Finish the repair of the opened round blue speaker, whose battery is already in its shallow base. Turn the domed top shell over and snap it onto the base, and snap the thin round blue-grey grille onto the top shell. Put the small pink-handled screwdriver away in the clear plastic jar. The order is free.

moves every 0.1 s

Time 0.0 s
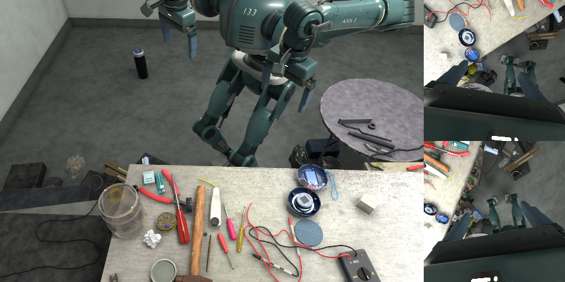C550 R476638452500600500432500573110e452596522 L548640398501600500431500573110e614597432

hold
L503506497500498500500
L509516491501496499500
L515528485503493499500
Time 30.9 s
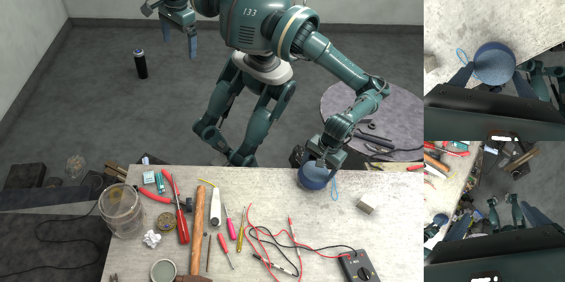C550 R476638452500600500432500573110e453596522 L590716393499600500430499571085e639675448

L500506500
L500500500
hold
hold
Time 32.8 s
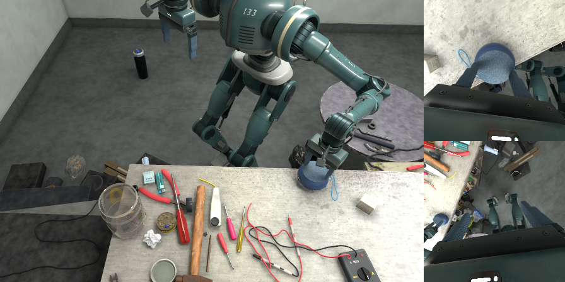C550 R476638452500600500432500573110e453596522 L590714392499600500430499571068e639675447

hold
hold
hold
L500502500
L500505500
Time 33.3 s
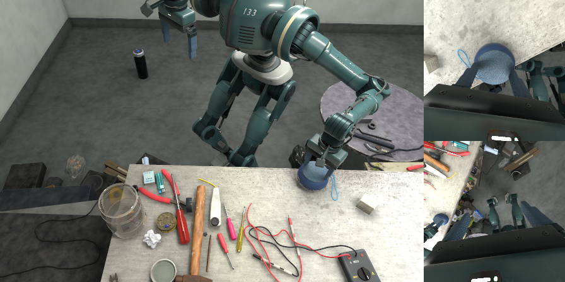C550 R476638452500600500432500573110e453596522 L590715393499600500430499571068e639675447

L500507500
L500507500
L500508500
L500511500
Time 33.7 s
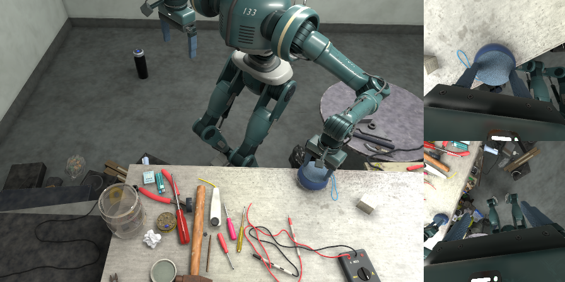C550 R476637453500600500432500573110e453596522 L589716392499600500430500571068e639675447

L500513500
L500516500501500500500
L500518500
L501519500
hold
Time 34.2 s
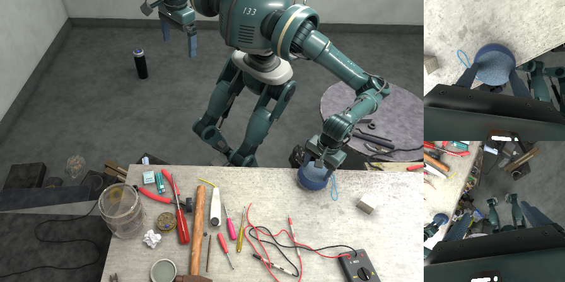C550 R476637453500600499432500573110e453596522 L589716392500600500430500572068e639675446

hold
L500501499
L500499500501500501500
L500496500
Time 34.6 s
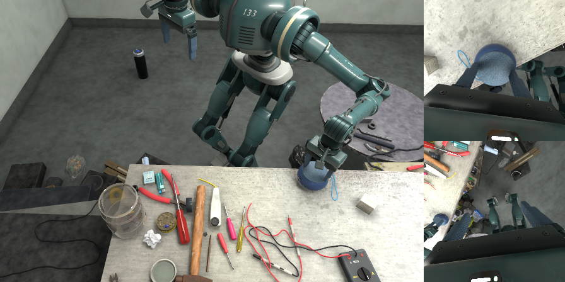C550 R476638452500600500432500573110e453596522 L590716392500600501430499571068e638675446

L500493502500500501526
L500495500
hold
hold
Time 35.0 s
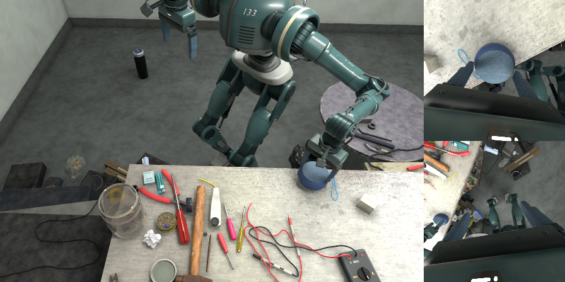C550 R476637452500600500432500573110e453596522 L590714392499600501430498571087e638675446

hold
hold
L500500500
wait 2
L500506500
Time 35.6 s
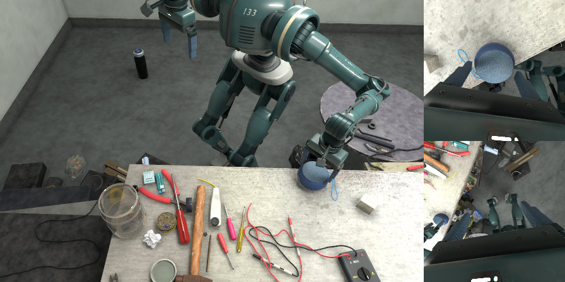C550 R476637452500600500432500573110e453596522 L589714392499600501430499571094e638675446

L500510501499500500495
L500508501
L500503500500500500495
hold
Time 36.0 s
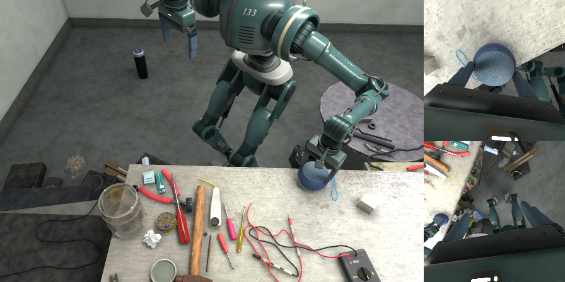C550 R476637452500600500432500573110e453596522 L589717393499600500430499571086e639676447

L500500500500500500495
L500500500
hold
L500496500
L500493500500500500505
L500494500
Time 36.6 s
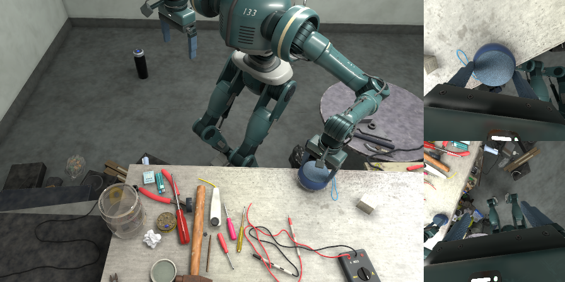C550 R476638452500600500432500573110e453596522 L590716393499600500430499571085e639675447

hold
L500498500
hold
hold
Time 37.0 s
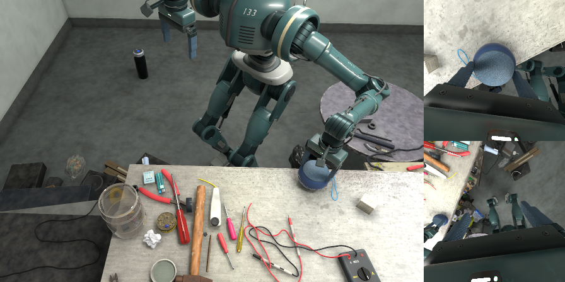C550 R476637452500600500432500573110e453596522 L590715393499600500430499571085e639675447

hold
L500502500
L500504500
L500505500
L500504500500500500510
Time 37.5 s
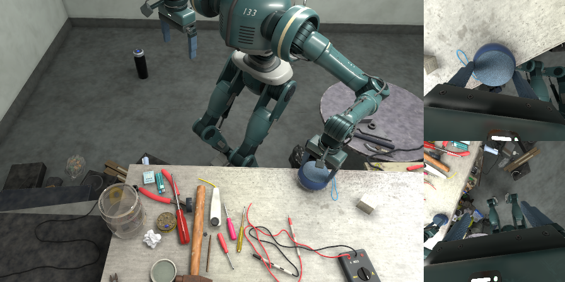C550 R476638452500600500432500573110e453596522 L590716393499600500430499571085e639676447

L500502500500500499509
L500500500
hold
hold
hold
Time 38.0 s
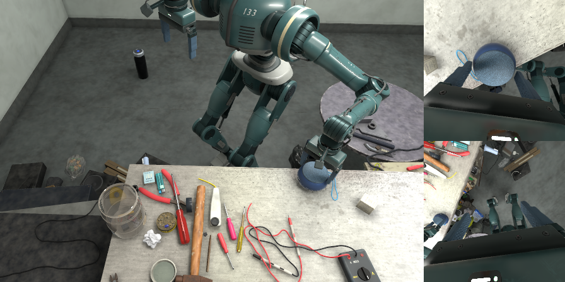C550 R476638452500600500432500573110e453596522 L590717393500600500430500571094e638675447

L493491497498497500491
L484483493495494500464
L470481486491489501500
L458484481488484501468
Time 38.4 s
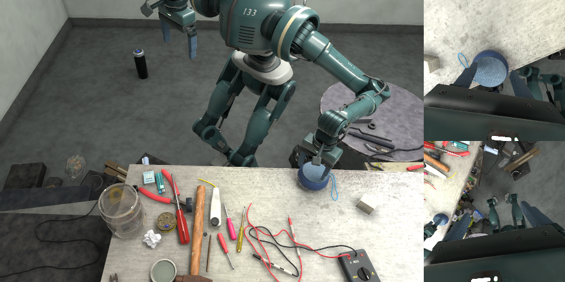C550 R476637452500600500432500573110e453596522 L582711389500600493424504564068e636673442

L451486477486482502500e485471463
L448488476485481503500e483458460
L454492479486483504500e482451464
L462495481487486505500e480440469
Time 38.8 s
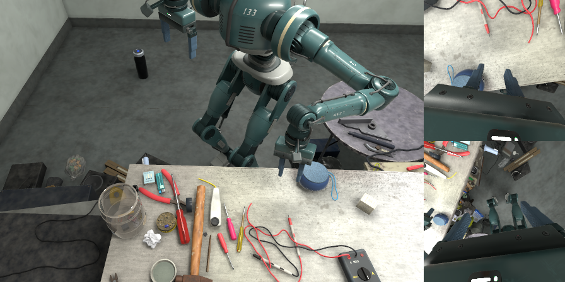C550 R476638452500600500432500573110e453596522 L561706380501596472409513540045e629656425

L465496482488487505500e472429472
L461499482488486506500e455428472
L454501480487485507500e440442473
L449505478485486508500e430459476
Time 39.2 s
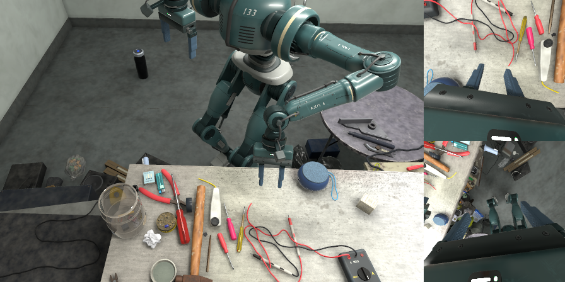C550 R476637452500600500432500573110e453596522 L545705371502589454402511517045e610627413

L447512478484487508500
L449517479485490507500e428493484
L453520482487493506500e434505489
L461519485490495505500
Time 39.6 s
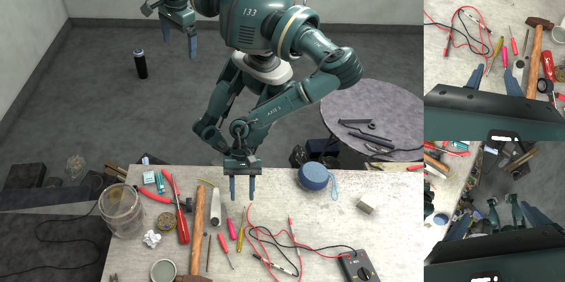C550 R476638452500600500432500573110e453596522 L524711362503577436400504499045e580622406

L471516489492497504500e458509498
L482510493495498502500e470502501
L493504497498499501500e485498502
Le497499501
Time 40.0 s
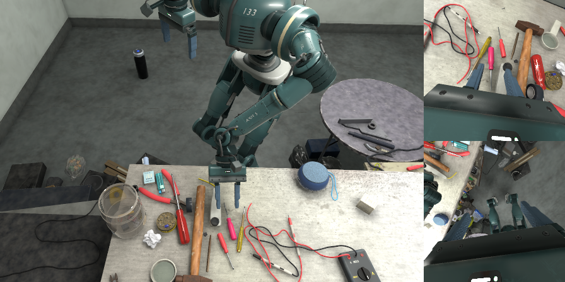C550 R476638452500600500432500573110e453596522 L516716358503572430400500495045e566624406

hold
hold
hold
hold
hold
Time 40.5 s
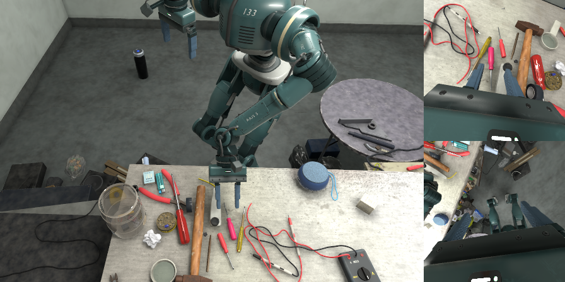C550 R476637452500600500432500573110e453596522 L516716358503572430400500496045e566623406

L503509497500501500475e492499501
L505518495e481496504
L503518496e475495506
L501510499e483498504
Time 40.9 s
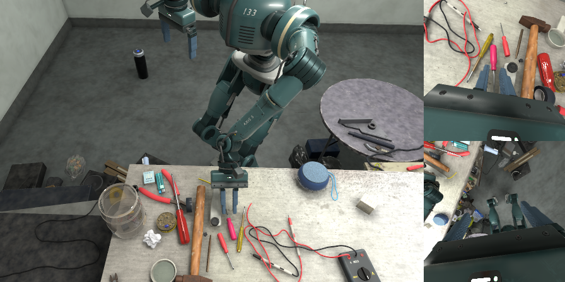C550 R476638452500600500432500573110e453596522 L517722357502572430400500497020e560622408

Le495498502
hold
L500500500
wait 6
R500501500 L501501500
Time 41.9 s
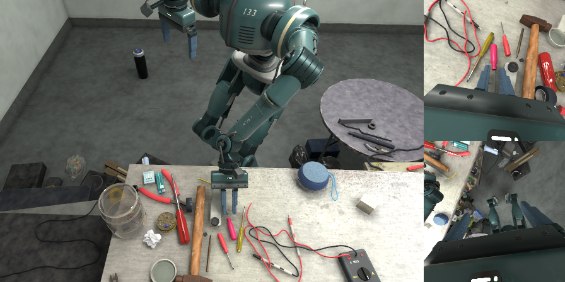C550 R476638452500600500432500573110e453596522 L517722357502572431400500497020e558622408

L501502500
R500502500 L500503500
R500503500e500503500 L499503500e500502500
R500504500e500504500 L499503500
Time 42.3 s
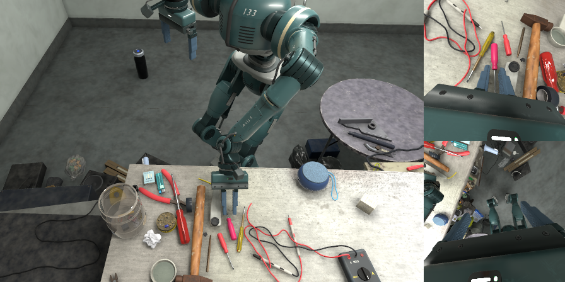C550 R476638452500600500432500573110e452596522 L517724357502572431400500497020e558623408

R500504500e500505500 L500503500
R500503500e500504500 L500503500
R500504500e500505500 L500504500
R500505500e500505500 L500505500
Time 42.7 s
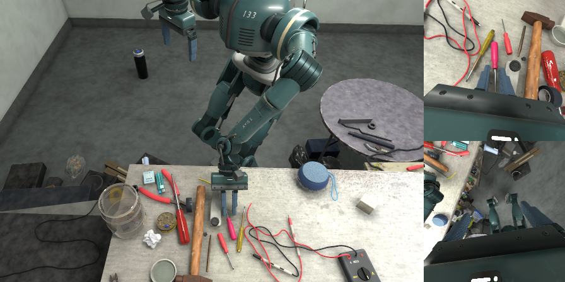C550 R476640452500600500432500573110e452598522 L517725357502572431400500497020e558625408

R500505500e500505500 L500505500
R500505500e500504500 L500505500
R500504500e500504500 L500505500
R500504500e501504500 L500504500
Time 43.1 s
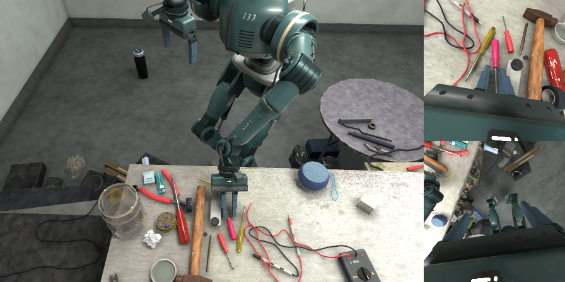C550 R476642452500600500432500573110e452600522 L517727357502572431400500496020e558627408

R500504500e500504500 L500503500
R500503500e500504500 L500503500
R500503500 L500503500
R500500500 L500500500
